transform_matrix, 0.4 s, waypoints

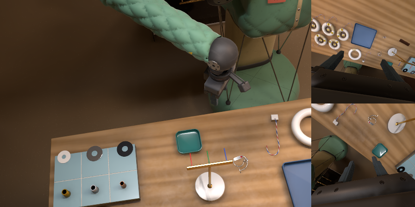R 520 -367 1039, 0 -1 -100, 74 -67 0, 52. L 805 -99 1236, 0 0 -100, 0 -100 0, 110. Camera 1071 -539 2025, -50 -2 -87, 18 97 -13
right matrix: 0.669 0.744 -0.004 0.520 0.744 -0.669 -0.006 -0.367 -0.008 0.001 -1.000 1.039; gripper: 0.052
left matrix: 1.000 0.000 -0.002 0.805 0.000 -1.000 0.002 -0.099 -0.002 -0.002 -1.000 1.236; gripper: 0.110

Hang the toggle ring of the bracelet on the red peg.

right matrix: 0.238 0.971 0.004 0.612 0.971 -0.238 0.002 -0.313 0.002 0.004 -1.000 0.915
left matrix: 1.000 0.000 -0.001 0.805 0.000 -1.000 0.001 -0.100 -0.001 -0.001 -1.000 1.235
